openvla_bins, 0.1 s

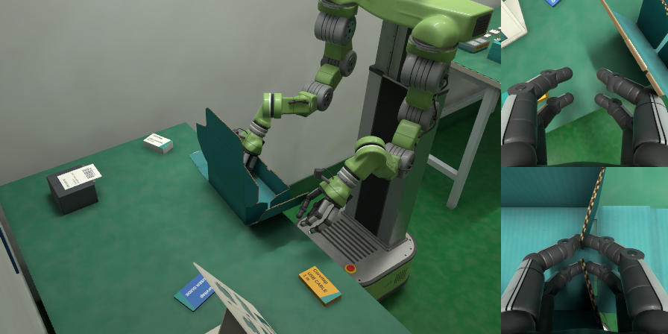R -58 14 1608, -51 83 24, -55 -52 65, 0, tips 19 -7 146, 18 7 147, -18 7 144, -18 -6 144. L 157 150 1347, -65 74 19, -17 -38 91, 28, tips 18 22 147, 18 -22 147, -18 -22 147, -18 22 146. Base. Camera 1830, 1 -79 -62

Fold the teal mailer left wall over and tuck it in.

128 128 128 128 128 128 0 128 128 128 128 128 128 128 128 128 128 128 128 115 119 126 136 128 139 56 128 128 128 128 128 128 128 128 128 128 128 128 128 128 128
